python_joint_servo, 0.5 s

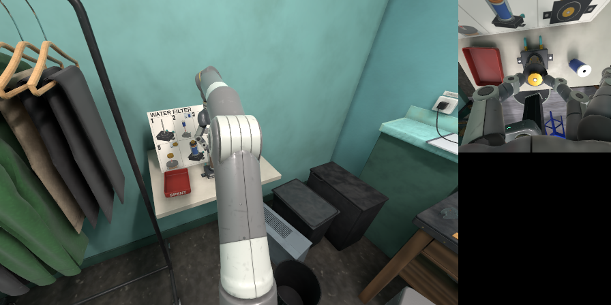R joints 35 32 8 59 -39 108 54, 606 -318 161, 0 0 -100, -44 -90 0, 35, tips 0 -30 176, 30 124 157, 0 28 178, -30 124 157. Torso joints 562. Base. Head -41 33. Camera 7 99 601, 63 -54 -55, -65 -76 0
arm.servo_j([0.606, 0.559, 0.138, 1.033, -0.675, 1.886, 0.934])
arm.gripper.move(0.035)
arm.move_thumb(0.000, -0.030, 0.176)
arm.move_index(0.030, 0.124, 0.157)
arm.move_middle(0.000, 0.028, 0.178)
arm.move_ring(-0.030, 0.124, 0.157)
torso.move(0.562)
base.move(0.000, 0.000, 0.000)
head.move(-0.709, 0.585)

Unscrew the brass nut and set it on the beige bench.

arm.servo_j([0.519, 0.553, -0.016, 1.039, -0.590, 1.877, 1.890])
head.move(-0.707, 0.584)
